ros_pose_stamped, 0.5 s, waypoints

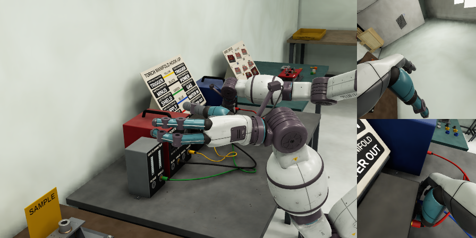R 675 -819 36, 40 18 -90, -38 -86 -34, 0, tips 21 42 132, 30 70 135, 9 55 79. L 689 378 549, 95 -31 10, -31 -95 -2, 119, tips 21 14 152, 30 -130 154, 6 -130 154. Base. Camera 531 1242 881, 16 -92 -36, -99 -16 -4
right_pose: {position: {x: 0.6752, y: -0.8195, z: 0.0355}, orientation: {x: -0.948, y: 0.226, z: -0.177, w: 0.138}}
right_gripper: {position: 0.0000}
right_thumb: {thumb_x: 0.0212, thumb_y: 0.0425, thumb_z: 0.1321}
right_index: {index_x: 0.0302, index_y: 0.0702, index_z: 0.1348}
right_middle: {middle_x: 0.0090, middle_y: 0.0555, middle_z: 0.0786}
left_pose: {position: {x: 0.6888, y: 0.3776, z: 0.5490}, orientation: {x: 0.662, y: -0.112, z: 0.733, w: 0.110}}
left_gripper: {position: 0.1190}
left_thumb: {thumb_x: 0.0214, thumb_y: 0.0136, thumb_z: 0.1519}
left_index: {index_x: 0.0299, index_y: -0.1296, index_z: 0.1536}
left_middle: {middle_x: 0.0058, middle_y: -0.1301, middle_z: 0.1545}
base: {forward: 0.0000, left: 0.0000, turn_left: 0.000}

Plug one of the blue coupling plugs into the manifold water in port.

right_pose: {position: {x: 0.6861, y: -0.8221, z: 0.0345}, orientation: {x: -0.949, y: 0.220, z: -0.177, w: 0.140}}
right_thumb: {thumb_x: 0.0248, thumb_y: 0.0545, thumb_z: 0.1270}
right_index: {index_x: 0.0301, index_y: 0.0586, index_z: 0.1285}
right_middle: {middle_x: 0.0090, middle_y: 0.0554, middle_z: 0.0787}
left_pose: {position: {x: 0.6928, y: 0.3758, z: 0.5474}, orientation: {x: 0.663, y: -0.112, z: 0.732, w: 0.110}}
left_thumb: {thumb_x: 0.0214, thumb_y: 0.0135, thumb_z: 0.1519}
left_index: {index_x: 0.0300, index_y: -0.1295, index_z: 0.1536}
base: {forward: -0.0001, left: 0.0000, turn_left: 0.000}
